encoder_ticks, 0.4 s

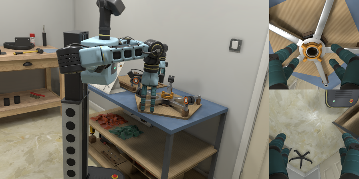R joints 57 104 -41 125 106 -98 -64, 323 -401 1059, 0 0 -100, 0 100 0, 112, tips 19 -66 131, 19 66 131, -19 66 131, -19 -66 131. L joints 70 87 -69 114 -91 88 105, 404 397 961, 3 -1 -100, 19 98 -1, 68, tips 18 42 131, 19 -42 131, -19 -42 131, -19 42 131. Torso joints 695. Base. Camera 317 -1283 1398, -6 95 -31, 99 8 7
2691,3237,1578,3476,3254,931,1315,112,19,-66,131,19,66,131,-19,66,131,-19,-66,131,2840,3043,1258,3343,1013,3055,3247,68,18,42,131,19,-42,131,-19,-42,131,-19,42,131,695,0,0,2048

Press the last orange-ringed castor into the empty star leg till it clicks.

2690,3234,1579,3475,3252,929,1317,112,19,-66,131,19,66,131,-19,66,131,-19,-66,131,2822,3298,1208,3326,1077,2987,3265,68,18,43,131,19,-42,131,-19,-42,131,-19,43,131,695,0,0,2048
